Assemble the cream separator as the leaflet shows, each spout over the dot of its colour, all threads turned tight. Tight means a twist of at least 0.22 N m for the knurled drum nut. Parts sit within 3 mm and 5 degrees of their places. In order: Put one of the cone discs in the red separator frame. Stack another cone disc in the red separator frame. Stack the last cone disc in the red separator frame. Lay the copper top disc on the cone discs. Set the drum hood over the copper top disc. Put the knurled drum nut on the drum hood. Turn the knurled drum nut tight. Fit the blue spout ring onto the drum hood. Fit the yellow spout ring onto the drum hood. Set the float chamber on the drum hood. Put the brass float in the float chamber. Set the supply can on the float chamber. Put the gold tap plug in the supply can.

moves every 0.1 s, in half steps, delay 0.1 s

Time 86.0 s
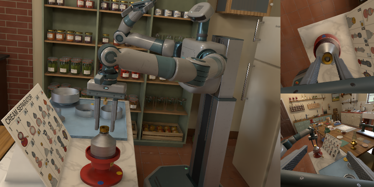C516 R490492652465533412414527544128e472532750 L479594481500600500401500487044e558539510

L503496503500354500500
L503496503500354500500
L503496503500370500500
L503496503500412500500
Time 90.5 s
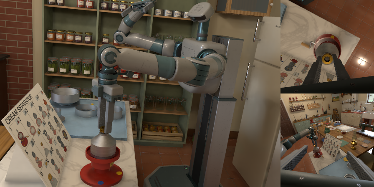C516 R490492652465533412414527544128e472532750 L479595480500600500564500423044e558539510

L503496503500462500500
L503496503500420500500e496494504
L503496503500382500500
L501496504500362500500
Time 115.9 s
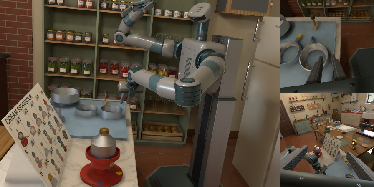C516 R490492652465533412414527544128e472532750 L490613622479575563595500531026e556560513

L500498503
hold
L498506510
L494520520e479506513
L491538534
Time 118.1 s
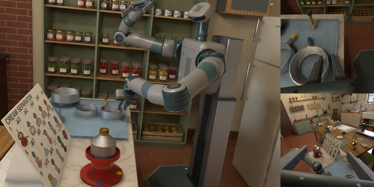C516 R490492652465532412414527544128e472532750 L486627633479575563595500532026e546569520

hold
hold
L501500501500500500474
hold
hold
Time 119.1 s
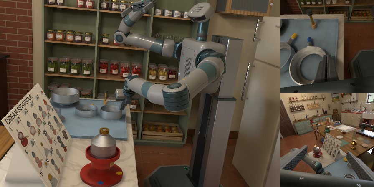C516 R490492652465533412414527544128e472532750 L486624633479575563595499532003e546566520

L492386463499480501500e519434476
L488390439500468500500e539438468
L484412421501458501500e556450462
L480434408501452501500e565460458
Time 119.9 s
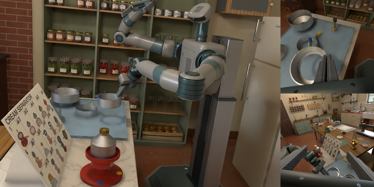C516 R490492652465533412414527544128e472532750 L480601611457575550575499566003e561553509

L480478402499448501500
L480478402499448501500
L481478401499448501500e543490483
L481478401499450501500e535488488
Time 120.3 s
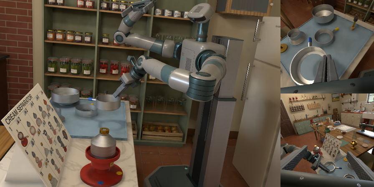C516 R490492652465533412414527544128e472532750 L477598595445576535553500584003e569551506

L483478399499450501500e530486490
L484478401499448501500e528490489
L484478401499448501500e523494492
L484476401499448501500e513492496
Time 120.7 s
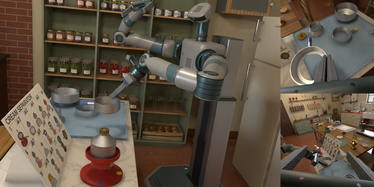C516 R490492652465533412414527544128e472532750 L474595579437576519528500596003e574549504

L485480399499448501500e511492497
L487478398499448501500
L487476398499448501500
L488478399499448501500
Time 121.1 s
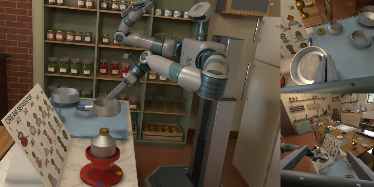C516 R490492652465533412414527544128e472532750 L471591563435576500500499600003e576548504

L488478399499448501500
L488476399499448501500
L490476401499448501500
L491476402497448500500e479490504
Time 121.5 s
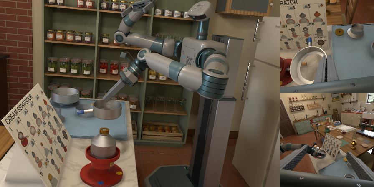C516 R490492652465533412414527544128e472532750 L469589547437576482471499596003e575548504

L491476402497448500500e474486505
L491476402497450500500
L493476401499450501500
L494476402499448501500
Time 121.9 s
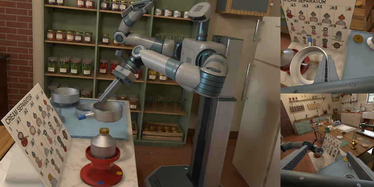C516 R490492652465533412414527544128e472532750 L467586531445576465446500584003e572546505

L495478404497448500500
L494476405497448500500
L495476404497448500500
L494476405497448500500
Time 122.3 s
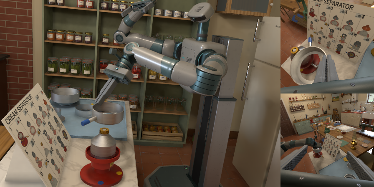C516 R490492652465533412414527544128e472532750 L466583515457576451424500565003e567545507

L497476405497448500500e456488518
L495476407497450500500e455488519
L497476408497450500500e452482522
L497478408497450500500
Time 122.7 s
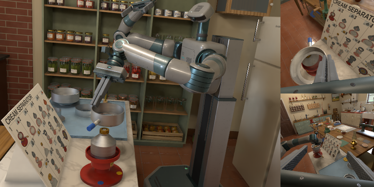C516 R490492652465533412414527544128e472532750 L465579499473576441409500541003e560543509

L497480411497450500500
L497488417497452500500
L498504429497458500500
L501524446497468500500
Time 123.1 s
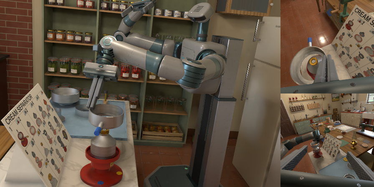C516 R490492652465533412414527544128e472532750 L464578485490576436401500515003e552541513

L500542466497480500500
L502554482
L501558493
L503556500
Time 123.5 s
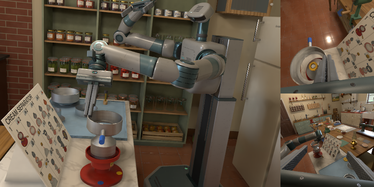C516 R490492652465533412414527544128e472532750 L464584479498575434400500503003e550545515

L503546503
hold
hold
hold
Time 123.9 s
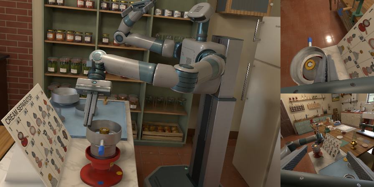C516 R490492652465533412414527544128e472532750 L464592479498575434400500503003e550548514

hold
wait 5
L503496503499498499500
L504500501500496497500
L504506499500494494500
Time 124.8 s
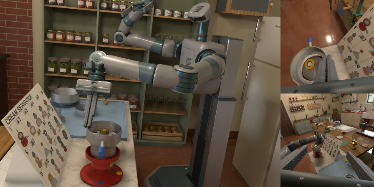C516 R490492652465533412414527544128e472532750 L464592479499575434400500503003e550548515

L504510499
L504510499500496497500
L504510501
L503510503
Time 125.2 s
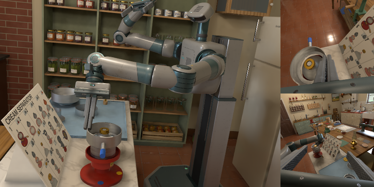C516 R490492652465533412414527544128e472532750 L464594478501576435400502500003e548548515

L503510503
L503512503
L503512503
L503512503
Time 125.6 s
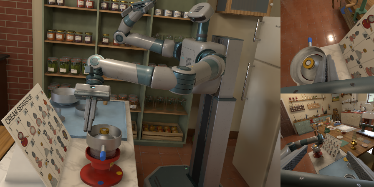C516 R490492652465533412414527544128e472532750 L464597478501576435400502500003e549550515

L503510503
L501510501
L501510501
L500510503
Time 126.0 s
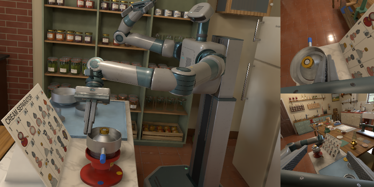C516 R490492652465533412414527544128e472532750 L464599478501576435400502500003e549551515

L501512504
L501512504
L503512503
L503510503
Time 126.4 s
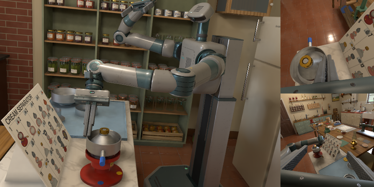C516 R490492652465533412414527544128e472532750 L464602478501576435400502500003e549552516

L503510503
L503510503
L503512503
L503512503
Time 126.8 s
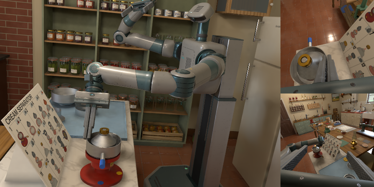C516 R490492652465533412414527544128e472532750 L464604478501576435400502500003e549553516

L503510503
L501508501
hold
hold
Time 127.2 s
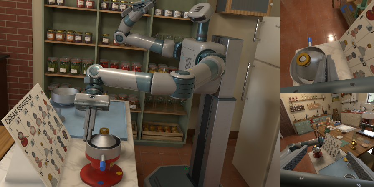C516 R490492652465533412414527544128e472532750 L464606478501575434400502500003e549554516

L503500503
hold
hold
L501496501500500500500
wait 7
L503498503500500500510
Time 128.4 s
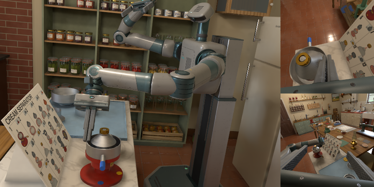C516 R490492652465533412414527544128e472532750 L464606478501575434400502500003e548554516

L503498503500500500506
L506492503
L506474503501500501500
L501454507501500504519
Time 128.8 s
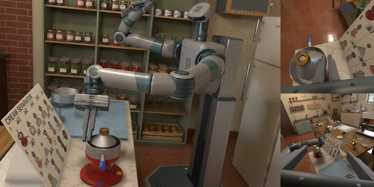C516 R490492652465533412414527544128e472532750 L464606478501575434400502500007e549554516

L497436528503504503500
L491434559503506500500
L486456595504512499500
L475484623506516497500
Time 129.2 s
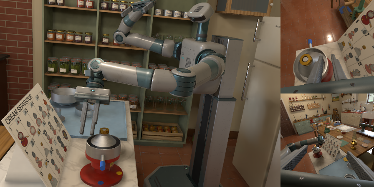C516 R490492652465533412414527544128e472532750 L463597483499576435400500502026e548550516

L469506640506518497500
L467514647506518497500
L470516650506518497500e452494533
L470516650507518499500e447488538
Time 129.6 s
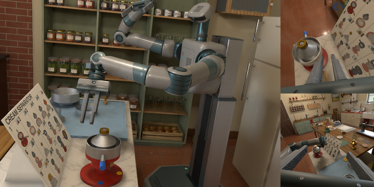C516 R490492652465533412414527544128e472532750 L458598505493578438401501512026e542551520

Re499506501 L472516648507518496500e443474542
L470516650509518497500e442476546
L470518650507518496500e437470550
Re500506500 L470518650509518497500e436472557
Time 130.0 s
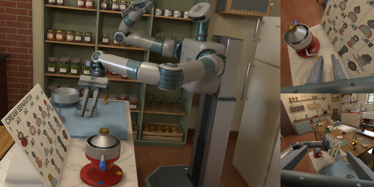C516 R490492652465532412414527544128e472532750 L454600525489580441402502521026e536548524

L470518650509518497500e434486562
Re499508501 L472516648509518497500e436492566
Re500504500 L472516648509520497500e436484571
L472518648506520497500e436482577
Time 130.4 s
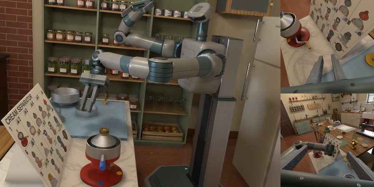C516 R490492652465532412414527544128e472532750 L448604552484583446405502532026e524544536

L470516650507520499500
L470518650507518499500
L472516648509518497500
L472518648509518497500
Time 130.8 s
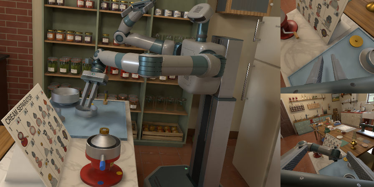C516 R490492652465533412414527544128e472532750 L443607575480585451409502542026e514544549

L472518648507520499500
L470518650507520499500
L470518650507520499500
L472516648507520499500
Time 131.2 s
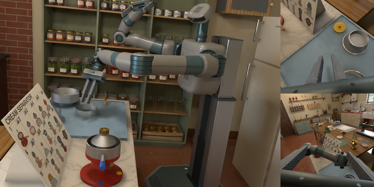C516 R490492652465533412414527544128e472532750 L438610599476587456414502551026e506546564

L472518648507518499500
L473518647507518499500
L473516644507518499500
L475514637507518499500
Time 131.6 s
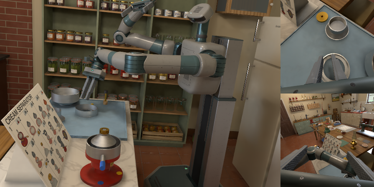C516 R490492652465532412414527544128e472532750 L433613622473589462420502559026e500549581

L480512614504516499500
L485510588504512499500
L492504552503508500500
hold
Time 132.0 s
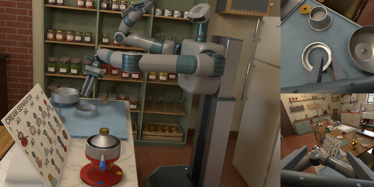C516 R490492653465532412414527544128e472532750 L429615640472590466425501566026e497550594

hold
hold
hold
hold
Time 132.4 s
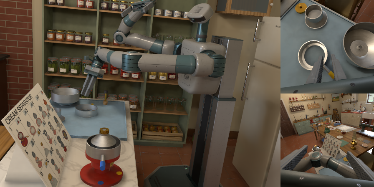C516 R490492652465532412414527544128e472532750 L429615642471590467425500567026e497550595

hold
L503500497
L503500494
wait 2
L503498497
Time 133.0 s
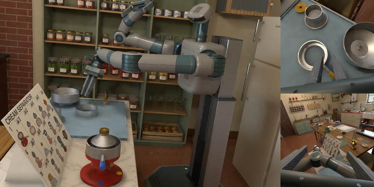C516 R490492652465532412414527544128e472532750 L429616642471590467425500567026e497550594

hold
hold
L497516491
L490534484
L485556476
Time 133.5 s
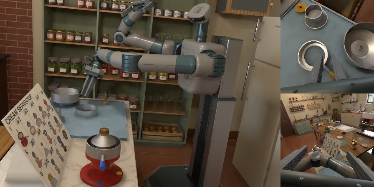C516 R490492653465532412414527544128e472532750 L428618641471590467425500567026e498552594

L482562473
L483560474
L487552479
L489538483
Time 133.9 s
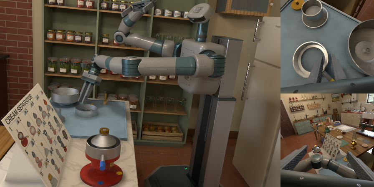C516 R490492652465532412414527544128e472532750 L425628637471590467425501566026e498557593

L493528487
L496516493
L499508496
hold
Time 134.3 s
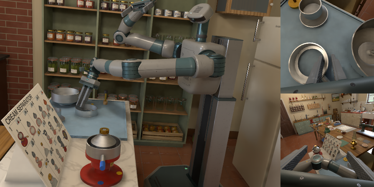C516 R490492652465532412414527544128e472532750 L424632636471590467425501567026e498559593

hold
hold
L504498499501500501474
hold
hold
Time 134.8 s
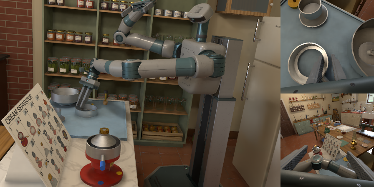C516 R490492653465532412414527544128e472532750 L424632636471590467425500567005e498559593

L501498499500500500500
L501494499
L501474499
L503448494
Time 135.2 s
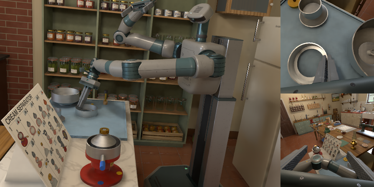C516 R490492652465532412414527544128e472532750 L424632636471590467425500567004e498559593

L512416477500506500500
L522400454500512500500
L536408423500522500500
L546426396499528499500
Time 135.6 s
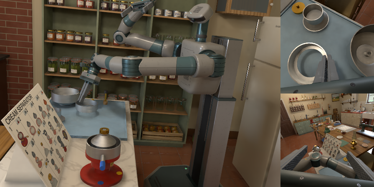C516 R490492653466532412414527544128e472532750 L426620632469590469428499569004e499551583

L552446379499534499500
L556458372500536497500
L558462368500536497500
L561464368500536497500
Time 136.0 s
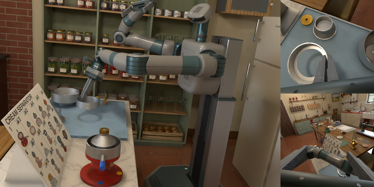C516 R490492652466532412414527544128e472532750 L433611614464590474442500581004e508547558

L561464368499536499500
L559466369500536500500e602480364
L559464369500536500500
L558464370501536499500
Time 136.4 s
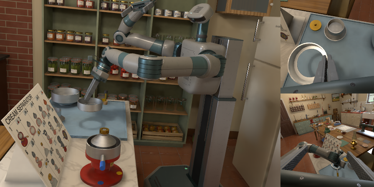C516 R490492652466532412414527544128e472532750 L441607596460590481457500590004e520545541

L559466369500536497500
L558464370499536499500
L559464372499536499500e627492409
L559464372500536500500e627492421
